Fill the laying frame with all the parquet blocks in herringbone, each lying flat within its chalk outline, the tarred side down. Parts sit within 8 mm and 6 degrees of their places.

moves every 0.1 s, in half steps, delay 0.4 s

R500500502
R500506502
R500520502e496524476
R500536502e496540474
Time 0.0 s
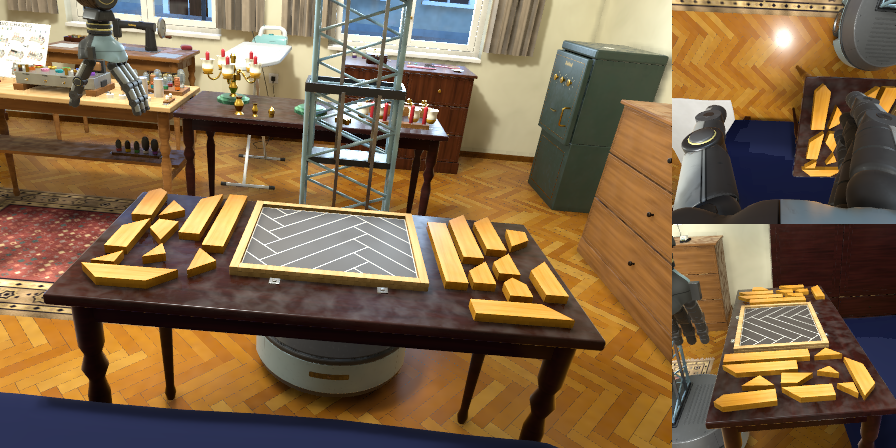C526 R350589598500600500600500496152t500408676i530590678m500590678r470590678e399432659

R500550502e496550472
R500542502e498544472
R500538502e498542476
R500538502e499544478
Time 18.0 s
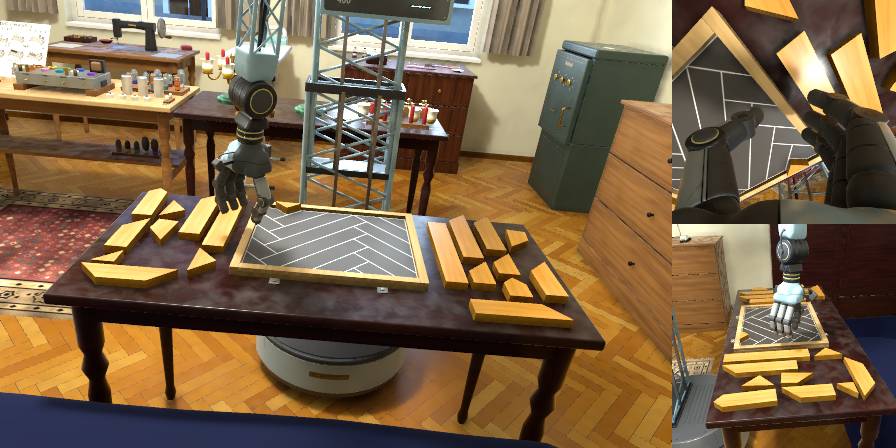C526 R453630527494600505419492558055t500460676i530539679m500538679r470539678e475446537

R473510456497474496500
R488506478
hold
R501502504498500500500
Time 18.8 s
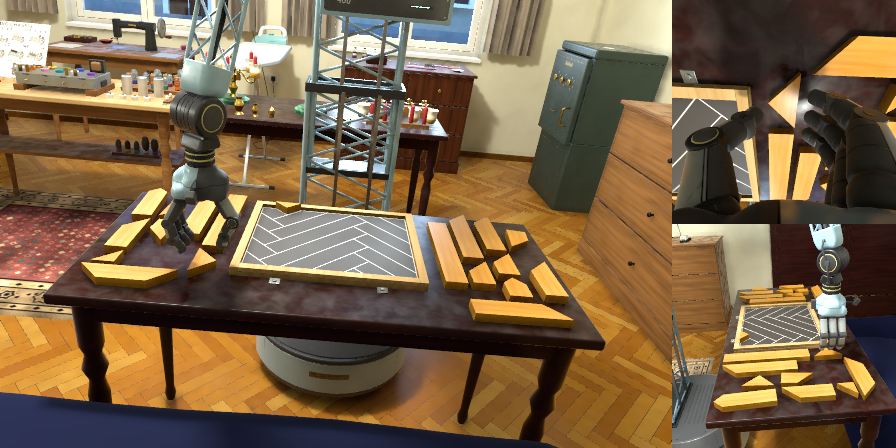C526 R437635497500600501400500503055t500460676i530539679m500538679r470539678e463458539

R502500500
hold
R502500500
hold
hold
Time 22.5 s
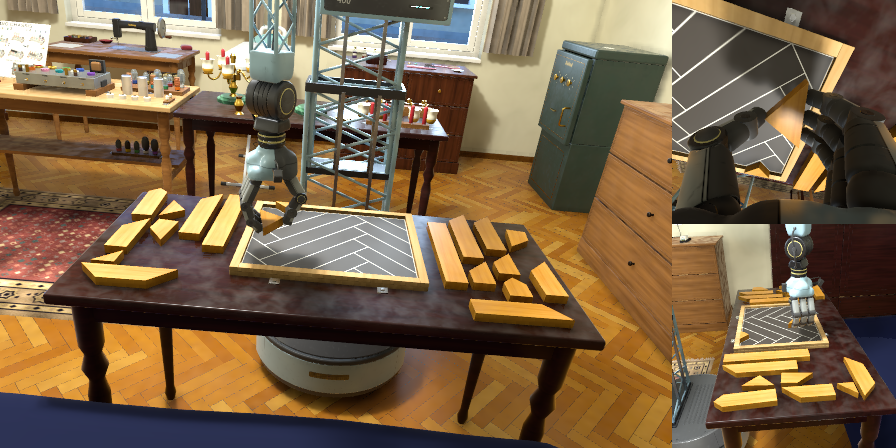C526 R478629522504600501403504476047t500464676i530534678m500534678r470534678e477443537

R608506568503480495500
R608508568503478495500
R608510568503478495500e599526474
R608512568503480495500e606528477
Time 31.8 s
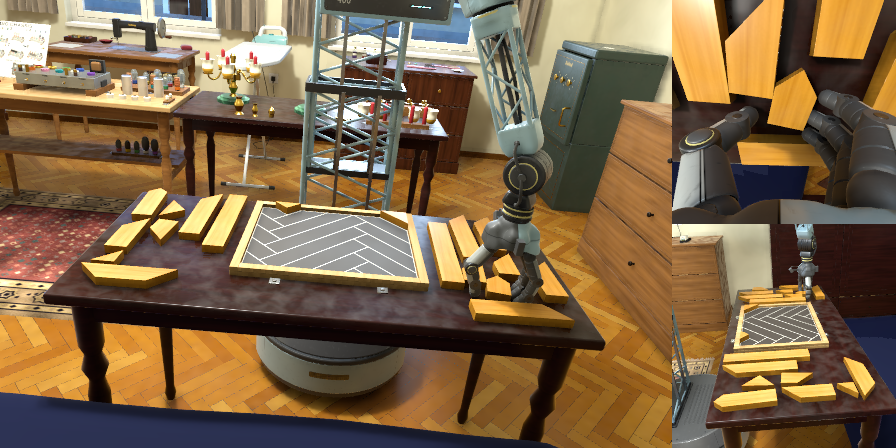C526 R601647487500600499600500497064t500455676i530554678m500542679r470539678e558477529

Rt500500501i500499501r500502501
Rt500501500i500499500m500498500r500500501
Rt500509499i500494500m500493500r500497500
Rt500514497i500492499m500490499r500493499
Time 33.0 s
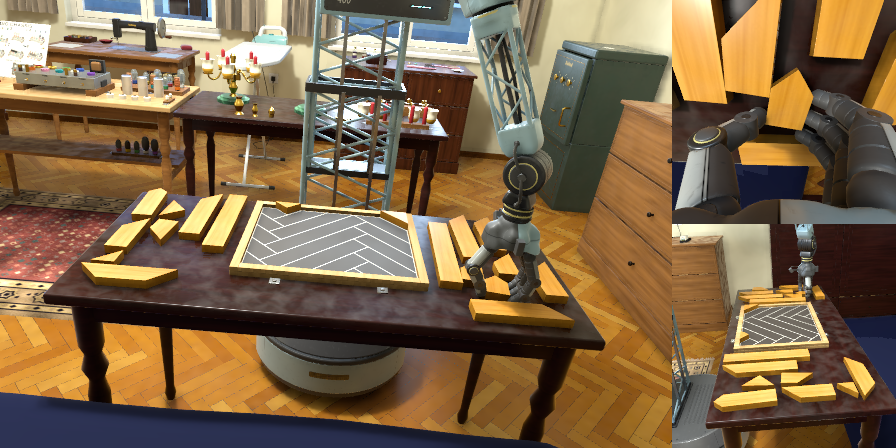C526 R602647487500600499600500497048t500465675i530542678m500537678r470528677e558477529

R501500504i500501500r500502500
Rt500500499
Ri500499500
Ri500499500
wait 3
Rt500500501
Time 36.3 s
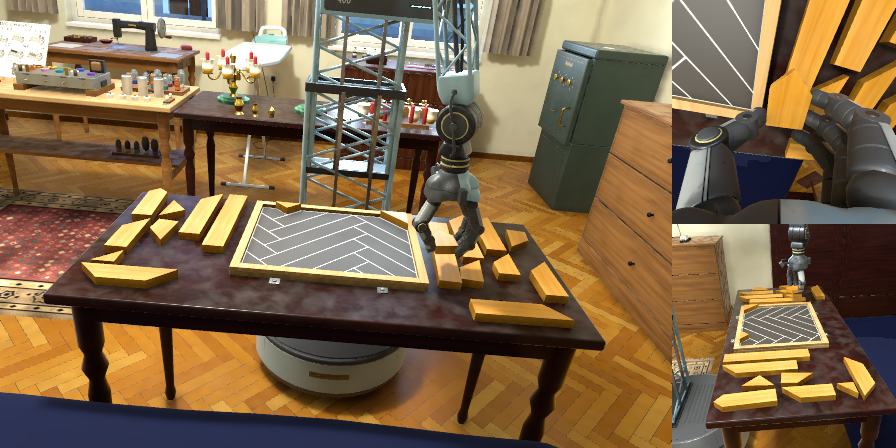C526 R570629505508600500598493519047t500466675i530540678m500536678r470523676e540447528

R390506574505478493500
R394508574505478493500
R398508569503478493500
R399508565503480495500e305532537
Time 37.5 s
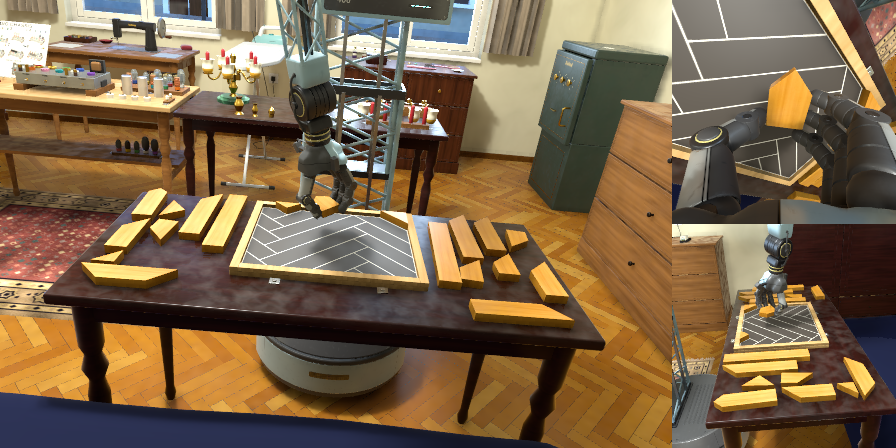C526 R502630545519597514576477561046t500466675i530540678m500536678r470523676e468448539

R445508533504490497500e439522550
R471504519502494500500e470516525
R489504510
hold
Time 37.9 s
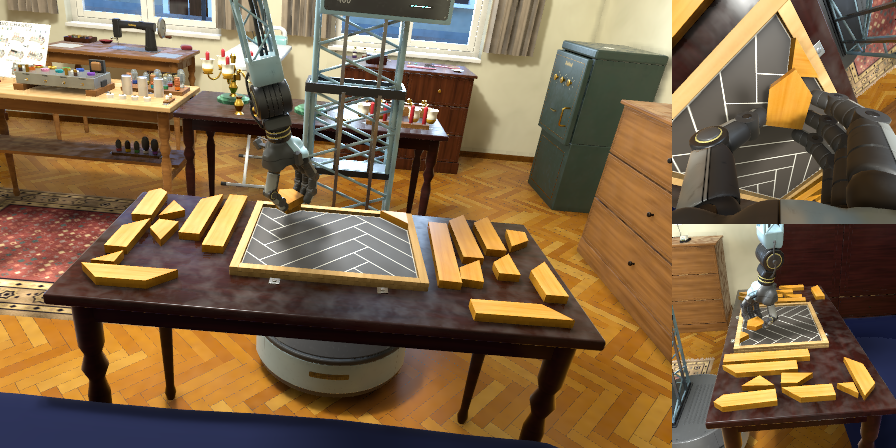C526 R479633559520596519565472571046t500466675i530540678m500536678r470523676e442452555

R500502502
hold
R498510500
R495524497502502498500
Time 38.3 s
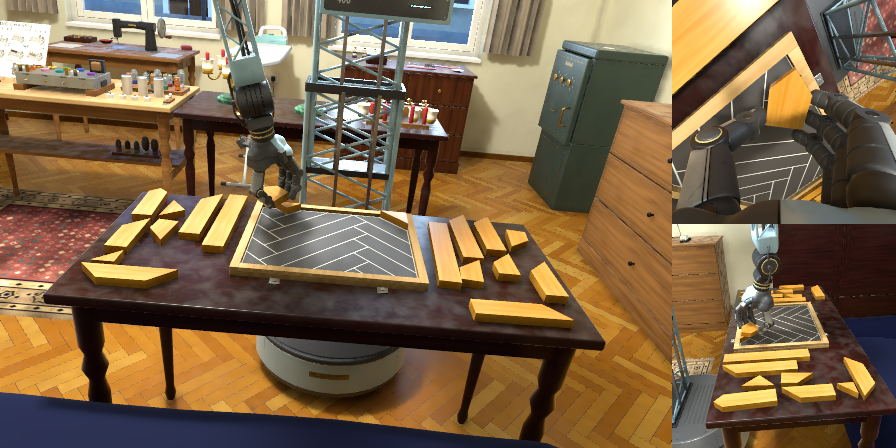C526 R471633563521595522560470574046t500466675i530540678m500536678r470523676e434454562

R495534497
R496532501t500512497i500493499
R499526506500500500500t500506499i500497500m500494499
R498516512t500499500i500500501m500500501
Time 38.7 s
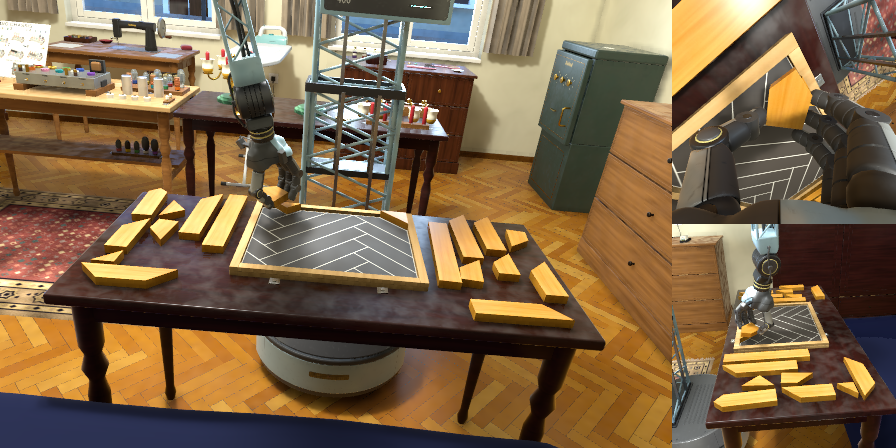C526 R471634563520595522561470574046t500466675i530540678m500536678r470523676e434454562

R494510515i500501500m500501500r500501500
R495506509
Rt500499500i500501499m500501499r500502500
Rt500498500i500502500r500503500
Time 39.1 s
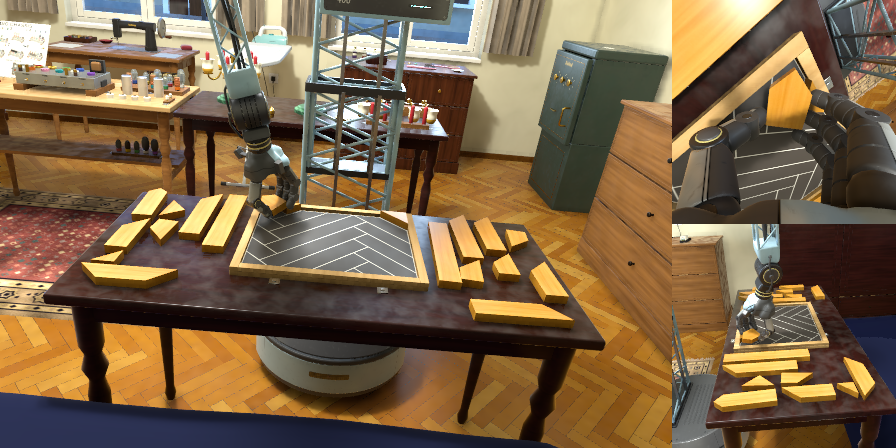C526 R470640563522595523561468573047t500466675i530540678m500536678r470523676e431462564

Rt500495500i500504500m500504500r500505500
Rt500495500i500503500r500505500
Ri500501500m500501500r500508501
Ri500499500m500498500r500510502
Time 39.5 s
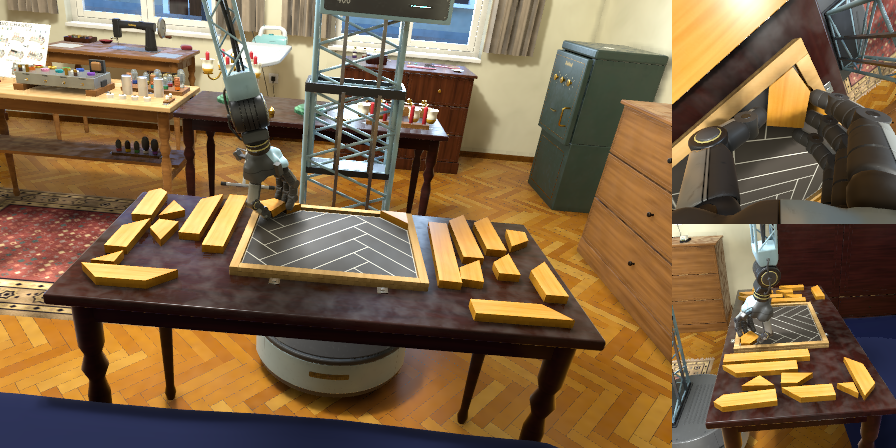C526 R469642564522595523561468573050t500465675i530541678m500538679r470524676e430463564

R503500508i500498500
R506498513i500497500
R508500515i500497500
R509500517i500497500r500502500
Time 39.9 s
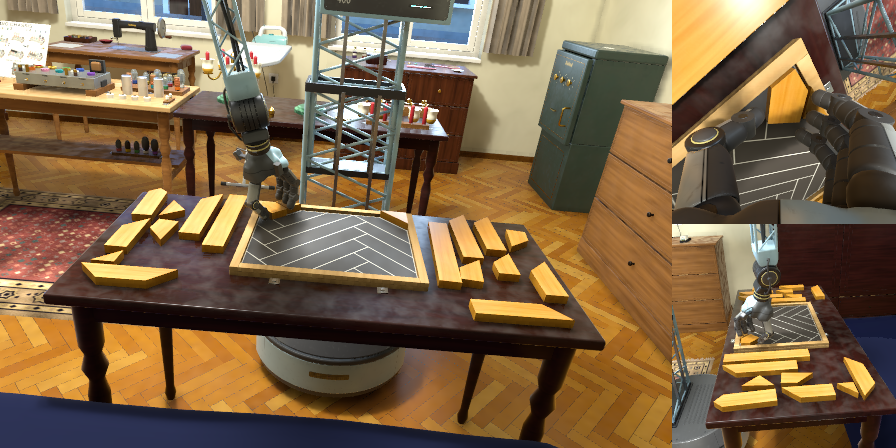C526 R469642564522595523561468573058t500460675i530544678m500541678r470530676e430463564

R506502513
R502502510i500498500r500501500
hold
hold
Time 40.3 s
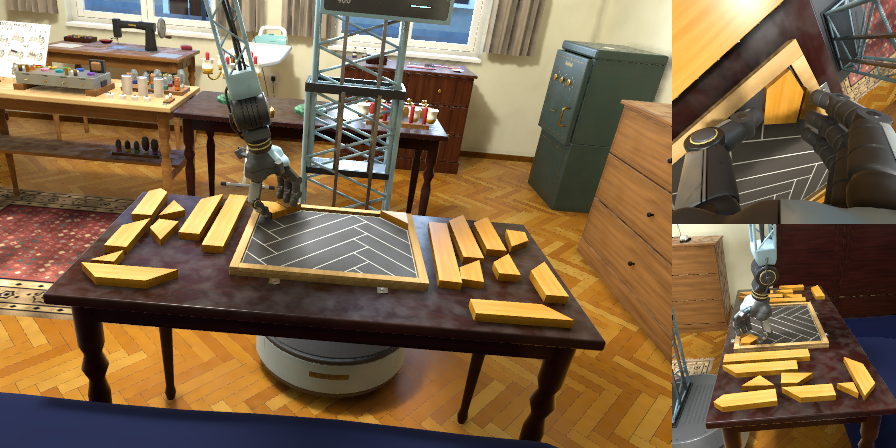C526 R470641566522595523561468573056t500460675i530542678m500539678r470537678e431462563

R500498502
R496486499
R495474497
R505472495500502500500
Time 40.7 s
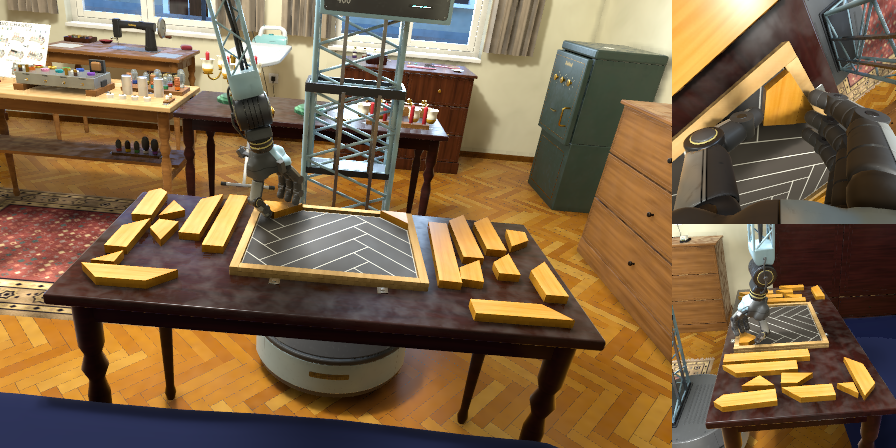C526 R471641568522595523561468573057t500459675i530539678m500539678r470539678e432462562

R523476490498504500500t500499501i500501500m500501500r500501500
R550482482498506502500
R573484474498510502500t500499500
R588488468497512505500
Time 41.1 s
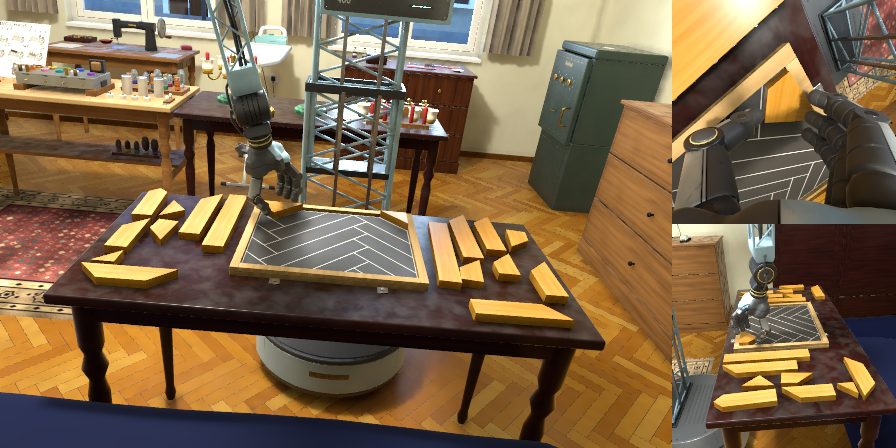C526 R470638567522595523561468573057t500459675i530539678m500539678r470539678e431459563

R592492467497514505500
R596494465497514505500
R596492466497514505500
R596494466497514505500
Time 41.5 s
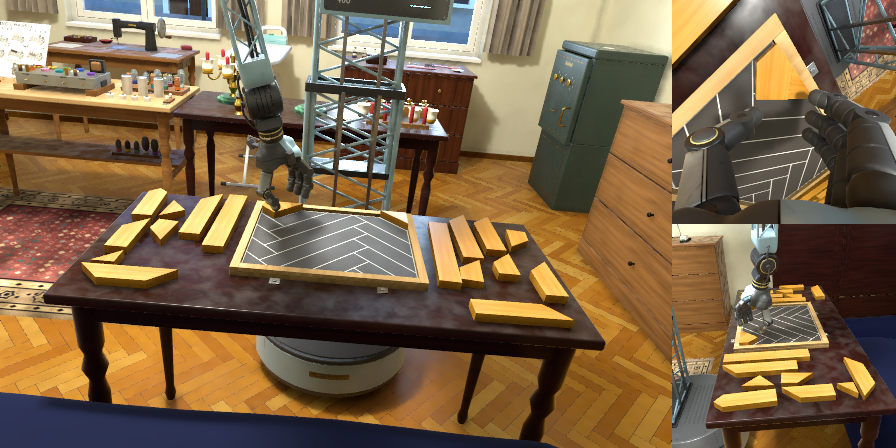C526 R479633563522595521565470570058t500458676i530540678m500540678r470539678e440454556

R598494466497516505500
R600494464495516505500
R605496461495516505500
R611496460497516505500
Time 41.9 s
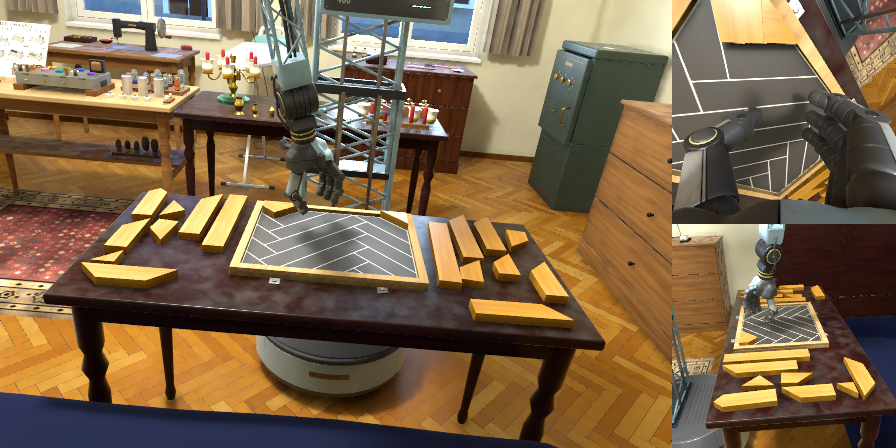C526 R499631555520597516573474563058t500458676i530540678m500540678r470539678e466450540

R615496457497516505500
R617498457497518505500
R619500457497518507500
R618500455495518507500
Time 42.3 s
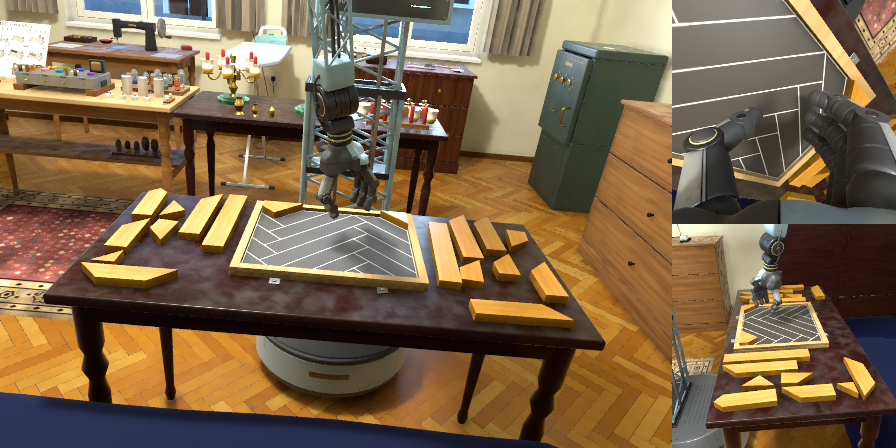C526 R521630546519598511581478555058t500458676i530540678m500540678r470539678e494447530

R619500457495518507500
R617502457497518507500
R616504455497518507500
R618504455497518505500
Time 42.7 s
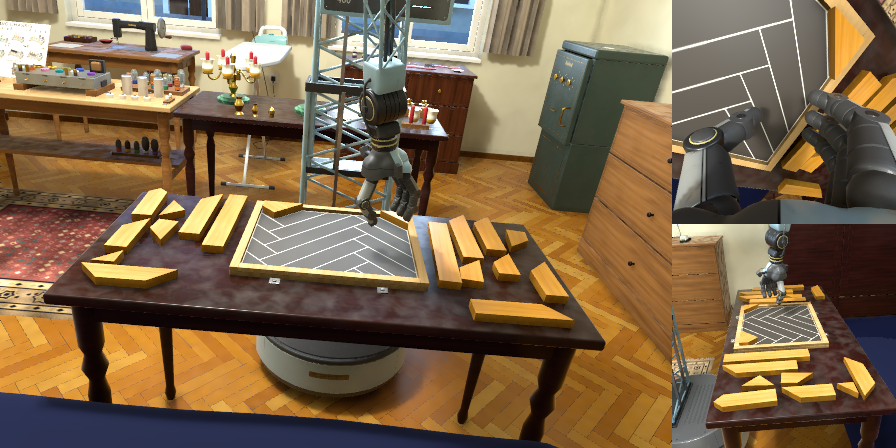C526 R546629536516598507588483543058t500458676i530540678m500540678r470539678e522445527

R618506455497518507500
R616506455497518507500
R618508455497518507500e596534531
R618510455497518507500e594544534
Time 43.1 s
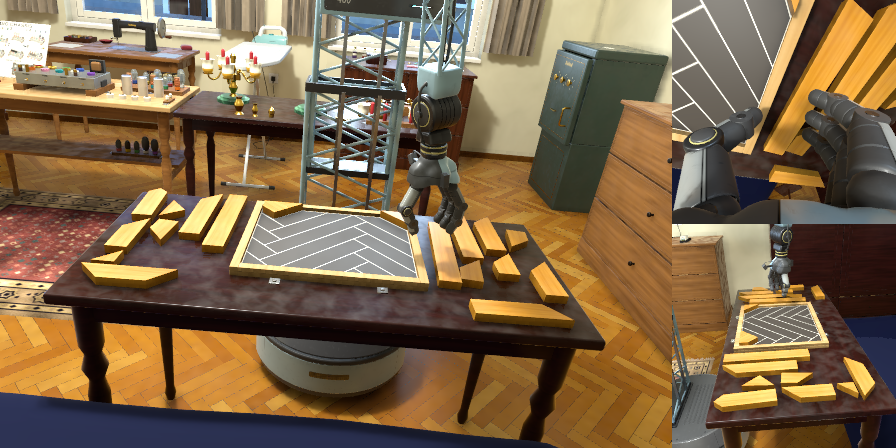C526 R571630526511599504594488531058t500458676i530540678m500540678r470539678e550445531

R619510457499518506500e589550535
R616510455499518506500e583558535
R611510458497516507500e570562533
R601508462497514505500e557566527
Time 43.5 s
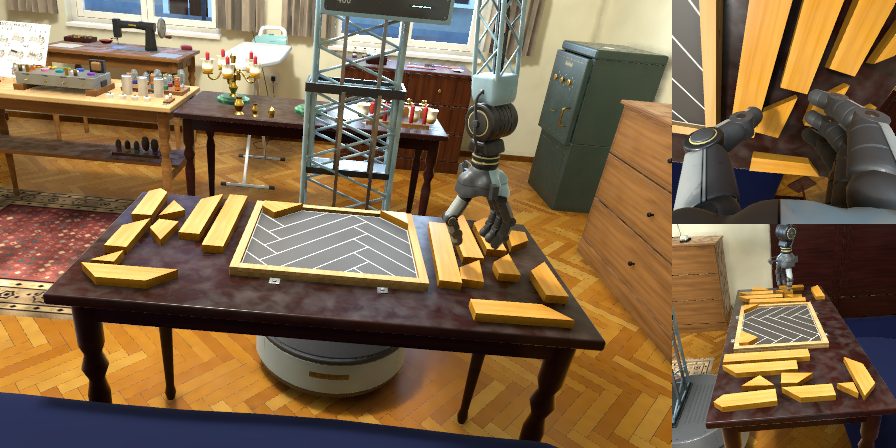C526 R596631516507600501598493518058t500458676i530540678m500540678r470539678e573448538

R582506469498512502500
R557506479498508502500
R533504489
R512502498
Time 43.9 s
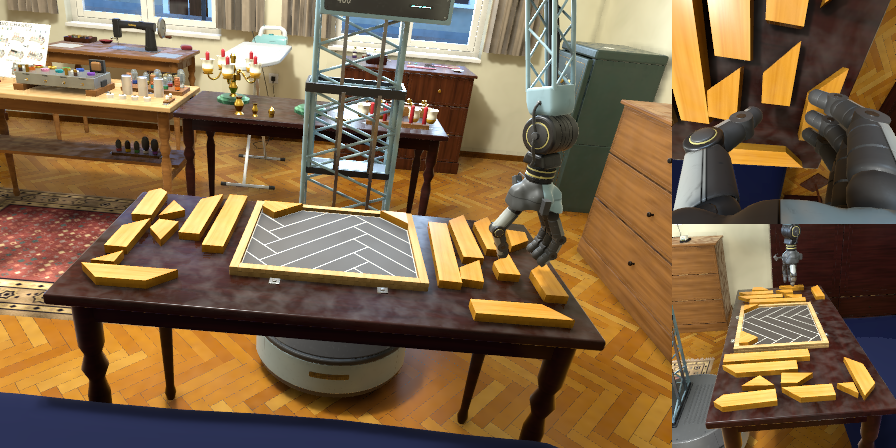C526 R621633506502600501600498505058t500458676i530540678m500540678r470539678e593457547

R500500500
hold
hold
hold
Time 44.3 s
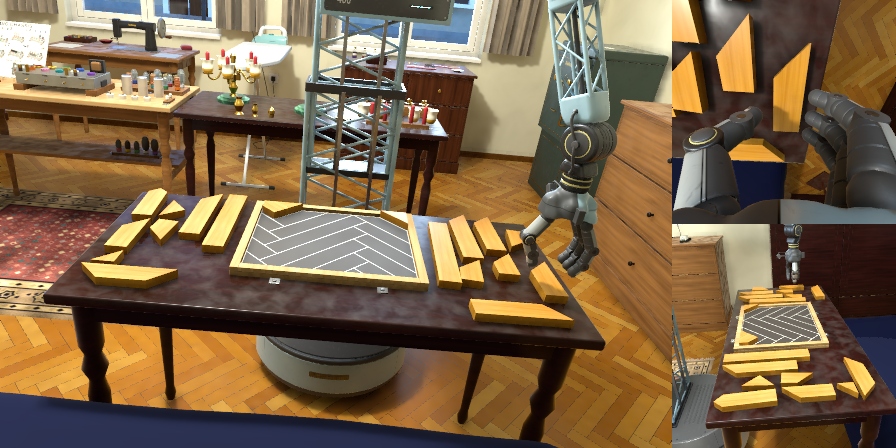C526 R635634501500600500600500498058t500458676i530540678m500540678r470539678e601464552

R498500502
hold
R498500502
R498500502
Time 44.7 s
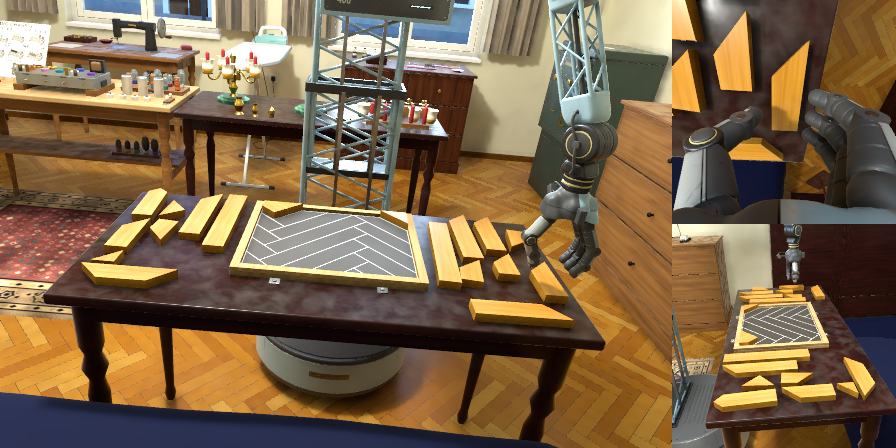C526 R635634501500600500600500498058t500458676i530540678m500540678r470539678e601464552

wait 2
R501524506
R504546510500502500500
R504556510
R505548505
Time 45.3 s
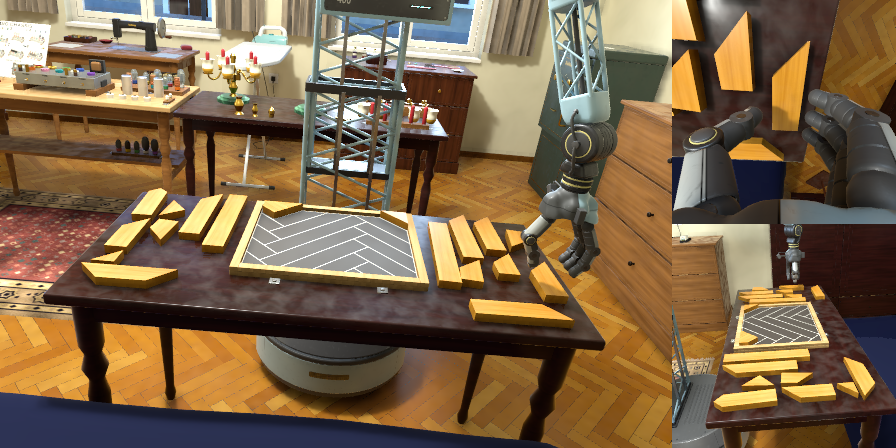C526 R635634501500600500600500498058t500458676i530540678m500540678r470539678e600464552

R501536504
R498524502t500501500i500498500m500498500r500498500
R498512502t500505500i500495500m500494500r500495500
R500506502i500495500
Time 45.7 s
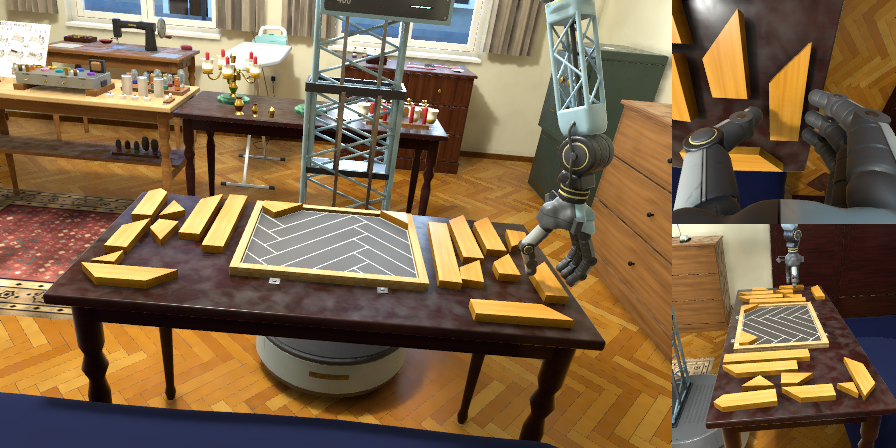C526 R635641502500600500600500498058t500458676i530540678m500540678r470539678e601471552

Rt500505500i500495500m500494500r500495500
Rt500505500i500495500m500495500r500495500
Rt500502500i500499500m500498500r500499500
Rt500507498i500497499m500496498r500497499
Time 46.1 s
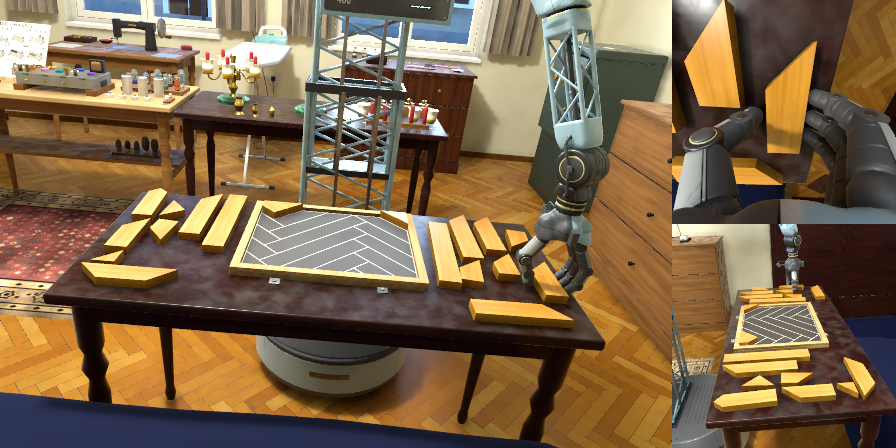C526 R635647502500600500600500498056t500459676i530538678m500538679r470538678e601477552

Rt500513497i500494499m500493498r500495499
Rt500515496i500493498m500492498r500493498
R498496502t500515496i500492498m500492498r500493498
R498482502m500491498r500492498
R499466504
R491448507
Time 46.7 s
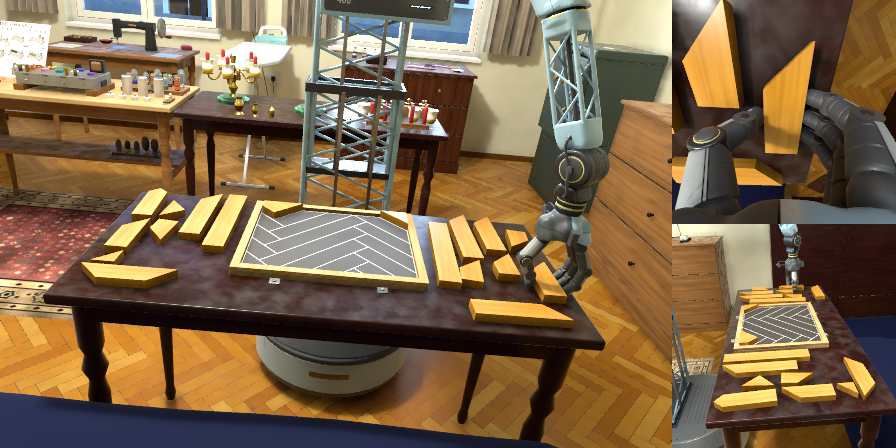C526 R636648502500600500600500498047t500463676i530534678m500534678r470534678e601477552

R478438514500502502500
R453442520501506504500
R428454532501510504500
R405472541501514506500
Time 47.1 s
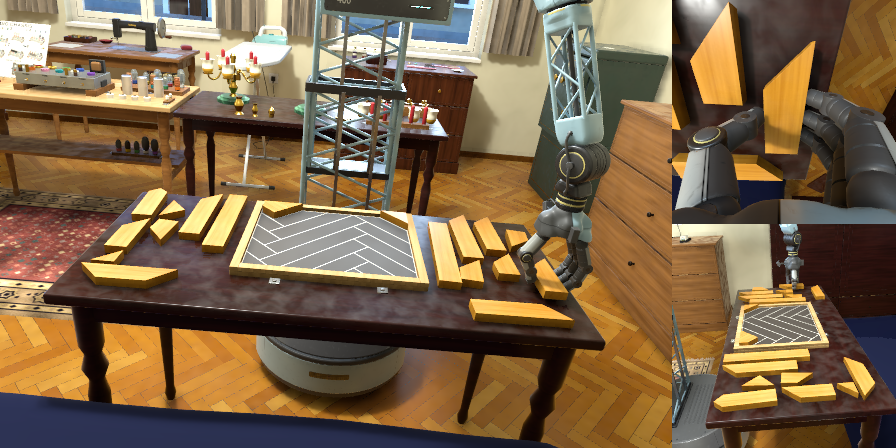C526 R635644502500600500600500498046t500464675i530534678m500533678r470533678e601473552

R394484549501518506500
R389490552501518508500
R387492550501518508500
R387492550503518508500
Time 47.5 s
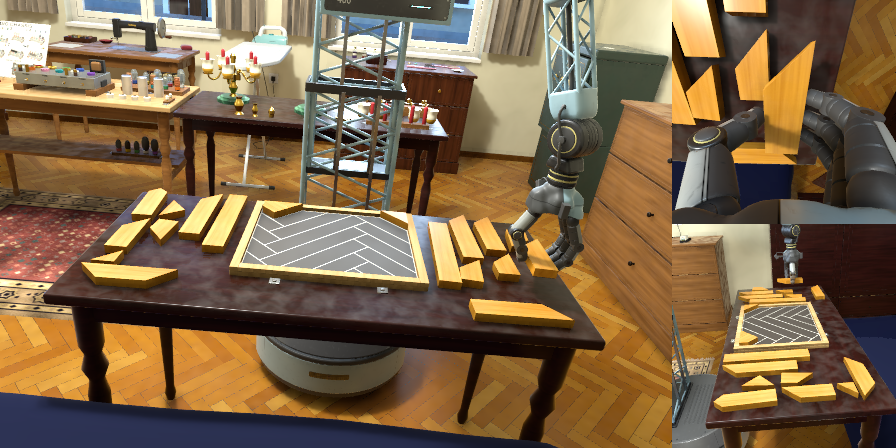C526 R626632506498600499600501494046t500464675i530534678m500533678r470533678e599458552

R387494550503518508500
R387494550503518508500
R387496552503516508500
R387498550503518508500
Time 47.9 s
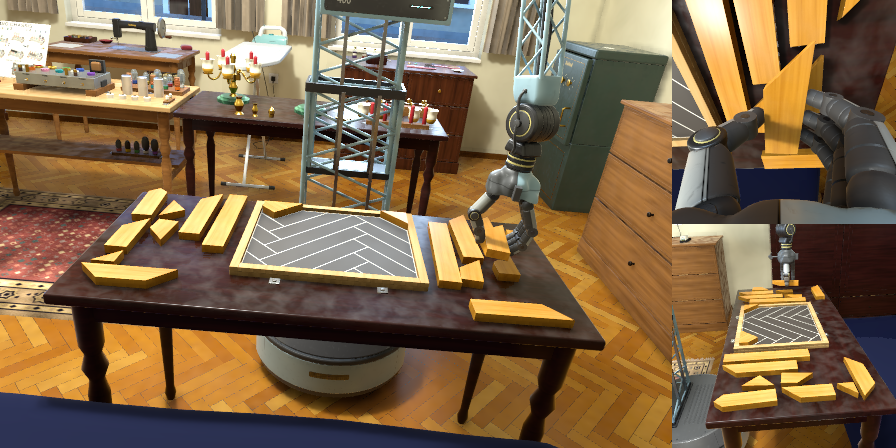C526 R602629516494600500598506480046t500464675i530534678m500533678r470533678e594448550

R387500550503518508500
R387502550503518508500
R387502550503518508500
R387504550503518508500
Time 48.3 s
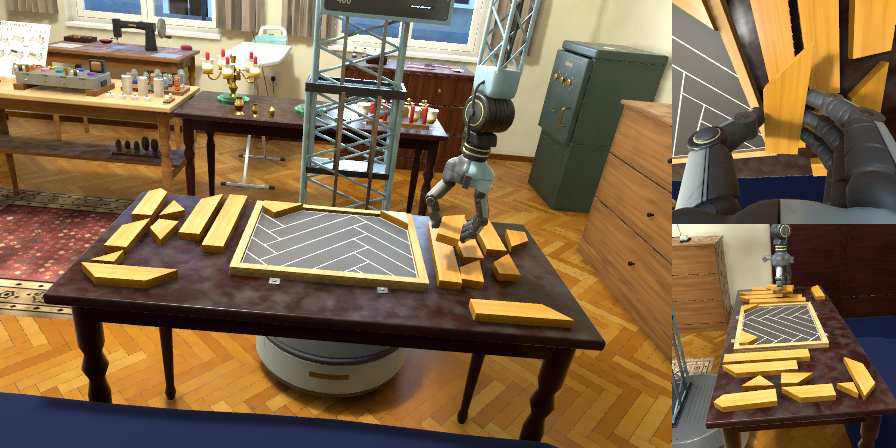C526 R575628528489599504594511467046t500464675i530534678m500533678r470533678e584444545

R387504550503516508500
R387506550503516508500
R387508550503518508500
R387510550505518507500
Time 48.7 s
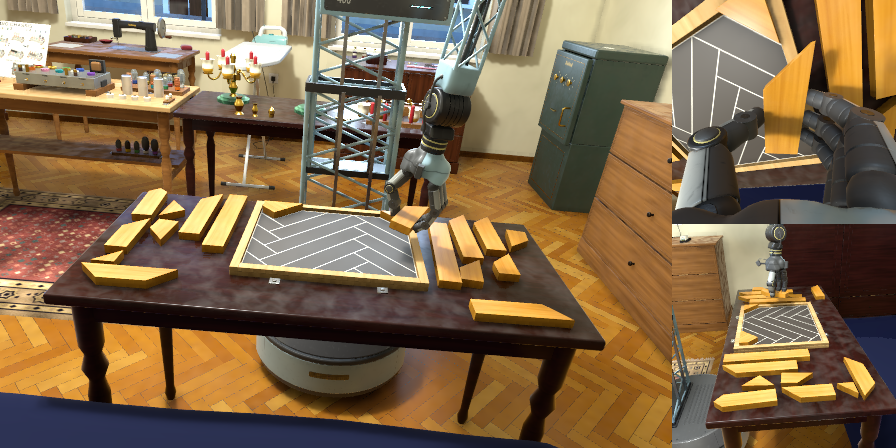C526 R550628538485599507587517454046t500464675i530534678m500533678r470533678e572445539

R387512550505518505500
R387512550505518505500
R387512552505518505500e394528472
R396512547503516506500
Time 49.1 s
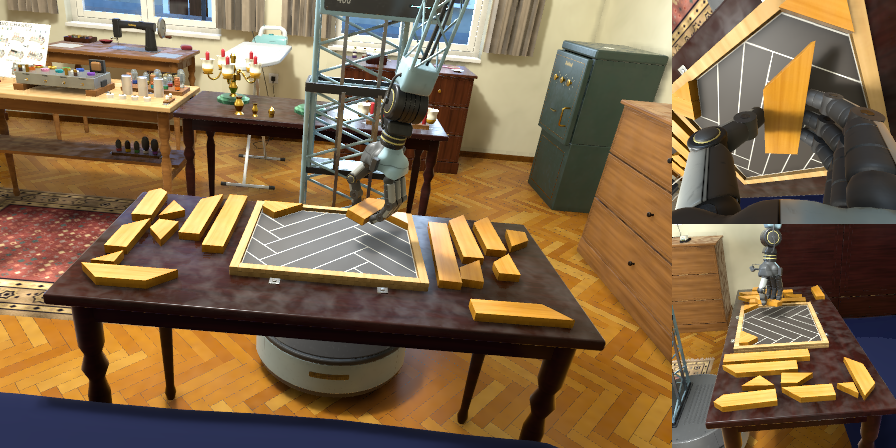C526 R529629547482598511581521445046t500464675i530534678m500533678r470533678e562447533

R407510541503514506500
R430508531503510504500
R455506521
R478504512500502502500
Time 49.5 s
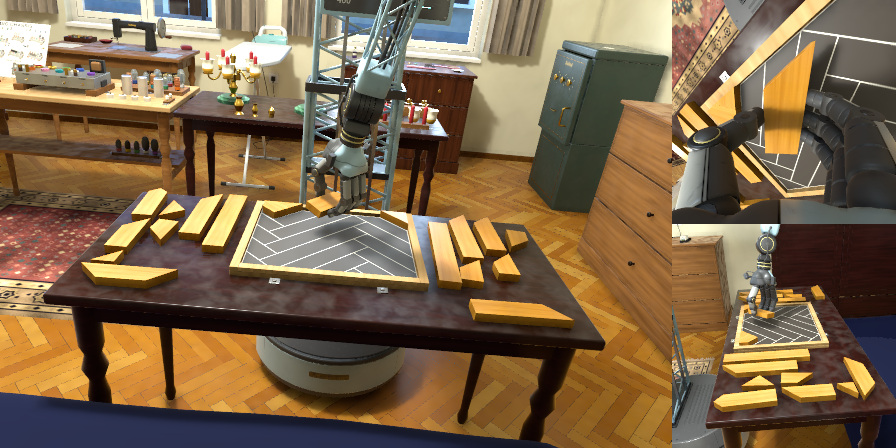C526 R504632558480596517572527436046t500464675i530534678m500533678r470533678e541453527

hold
R500500502
hold
R501502504
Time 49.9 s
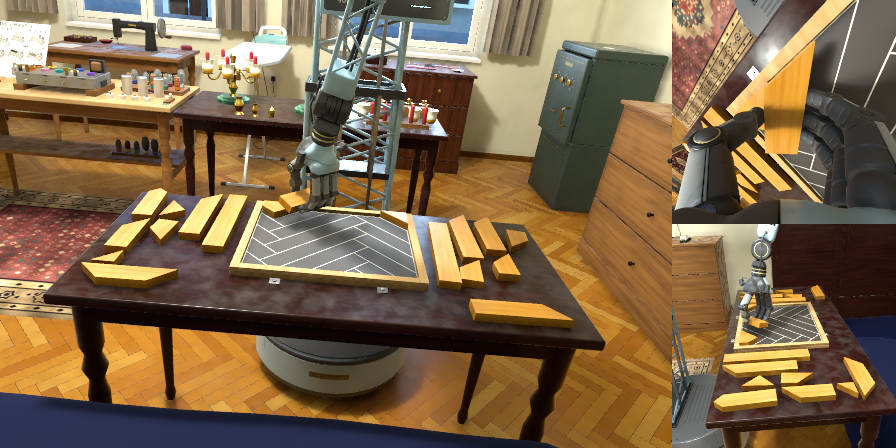C526 R489634565479596520567529431046t500464675i530534678m500533678r470533678e525457525

R500514502
R502528500500500498500
R500532498
R500528500t500511498i500494499m500494499r500494499
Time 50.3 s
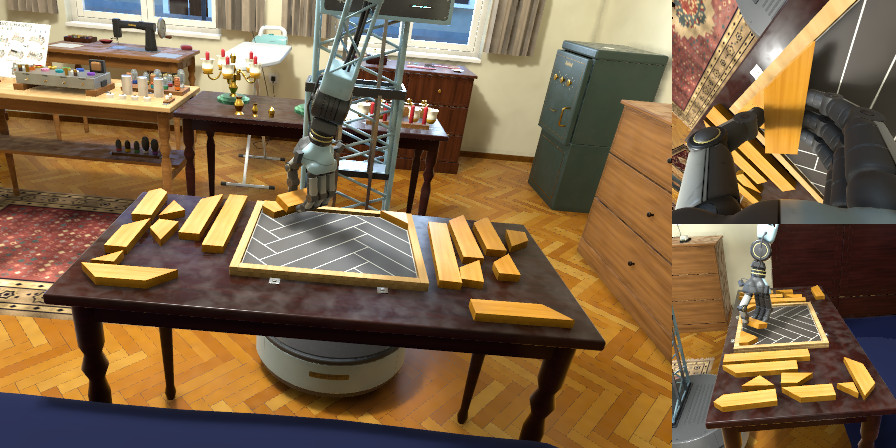C526 R488634565479595521566530431046t500464675i530534678m500533678r470533678e525457525

R499522504t500504500i500498500m500498500r500498500
R499514504t500499500i500501500m500501500r500501500
R496508503
Ri500501500m500501500r500501500
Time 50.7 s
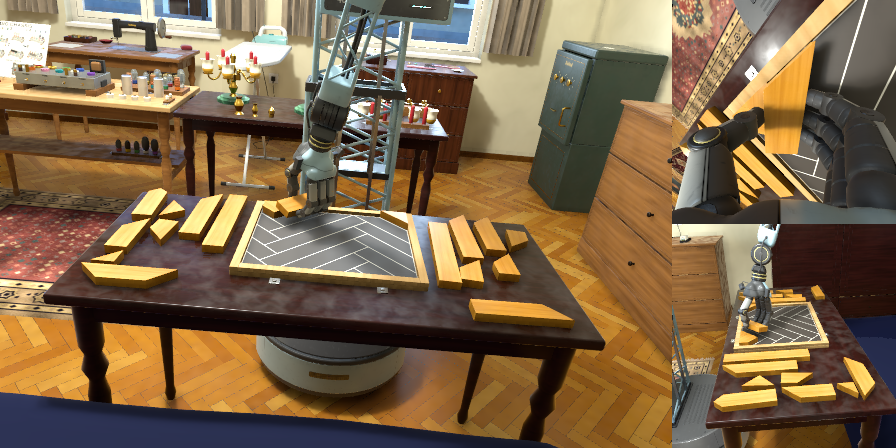C526 R488639565479596521566529431046t500464675i530534678m500534678r470533678e524463524

Rt500499500i500501500m500501500r500501500
Rt500497500i500503500m500504500r500503500
Ri500504500
Ri500503500r500503500
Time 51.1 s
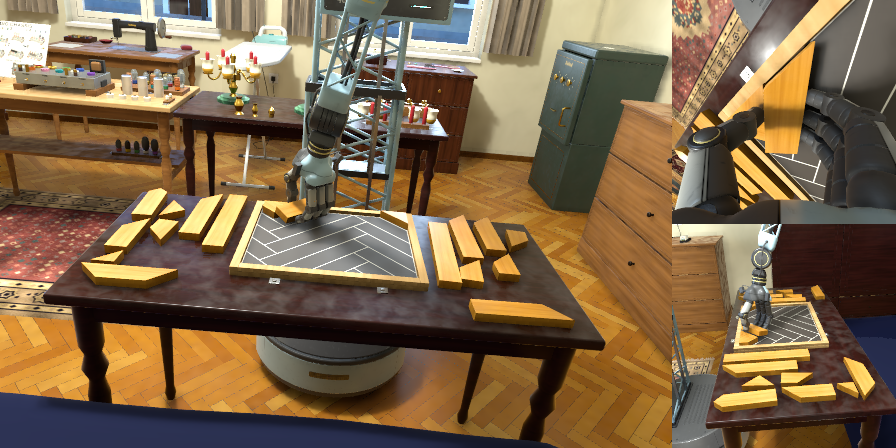C526 R488641565479596521566529431050t500462676i530535678m500535678r470535678e524465524

R499502504
R495502509
R492502511
R490502514t500499500
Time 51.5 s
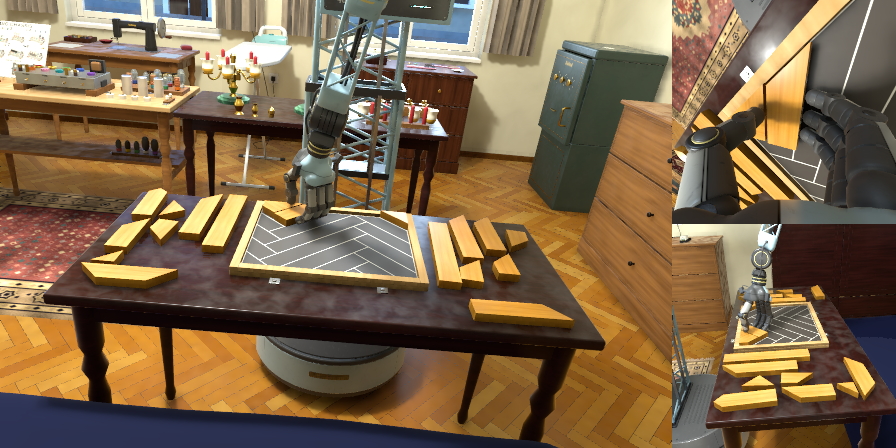C526 R488641565479596521566529431055t500460676i530538678m500538678r470537678e524465524

R490502512
R493502507
hold
hold
